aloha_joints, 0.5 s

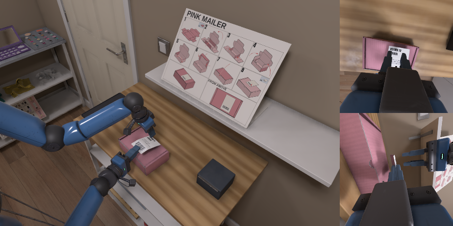R joints -38 -5 81 61 26 -149, 536 29 961, 96 26 -2, 1 1 100, 0. L joints -20 28 82 -6 -95 19, 624 42 999, 27 0 -96, 0 -100 0, 26. Torso joints 779. Base. Camera 223 -558 1808, 47 54 -70, 75 -66 0
[-0.346, 0.488, 1.432, -0.097, -1.663, 0.329, 0.28, -0.658, -0.088, 1.414, 1.070, 0.451, -2.593, 0.00, 0.779, 0.000, 0.000, 0.000]

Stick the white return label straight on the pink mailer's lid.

[-0.345, 0.488, 1.432, -0.096, -1.663, 0.328, 0.28, -0.685, -0.040, 1.276, 0.995, 0.511, -2.485, 0.00, 0.779, 0.000, 0.000, 0.000]
